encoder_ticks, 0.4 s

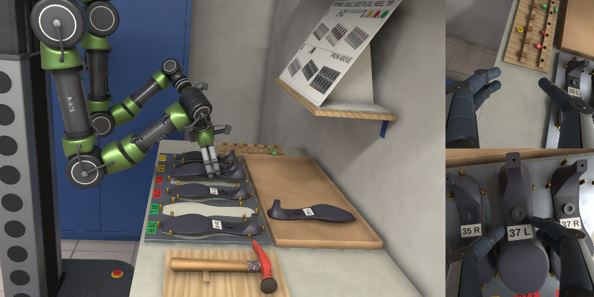R joints -8 1 127 35 -102 108, 489 -116 856, 31 -5 -95, -2 -100 4, 43, tips 0 -31 145, 12 24 146, -12 33 147. L joints 19 -7 139 51 -99 92, 476 239 910, 57 0 -82, 14 -98 10, 58, tips 0 39 146, 12 -37 147, -12 -37 147. Torso joints 521. Base. Camera 374 -1227 1321, 12 94 -33, 99 -9 9
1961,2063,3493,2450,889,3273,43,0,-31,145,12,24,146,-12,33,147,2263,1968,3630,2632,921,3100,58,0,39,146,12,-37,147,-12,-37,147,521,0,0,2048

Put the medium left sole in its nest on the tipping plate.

1951,2043,3490,2427,919,3250,28,0,-17,142,12,13,143,-12,18,144,2263,1968,3631,2632,921,3100,58,0,39,146,12,-38,147,-12,-37,147,521,0,0,2048
